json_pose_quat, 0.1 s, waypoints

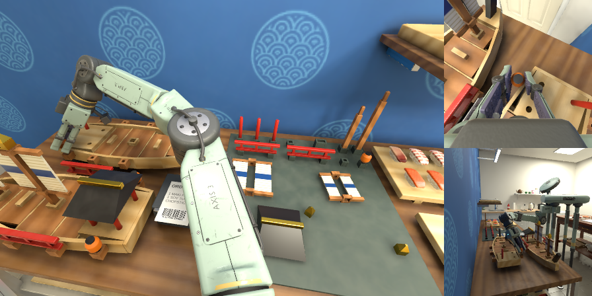R 435 691 104, -49 41 -77, 65 76 -1, 24. Base. Head 29 40. Camera 230 41 498, 67 37 -65, 48 -88 0
{"arm": {"position": [0.435, 0.691, 0.104], "rotation": [0.320, -0.324, -0.883, -0.113], "gripper": 0.024}, "base": [0.000, 0.000, 0.000], "head": [0.501, 0.701]}

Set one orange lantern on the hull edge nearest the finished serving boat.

{"arm": {"position": [0.435, 0.691, 0.103], "rotation": [0.319, -0.328, -0.882, -0.114], "gripper": 0.013}, "head": [0.514, 0.690]}
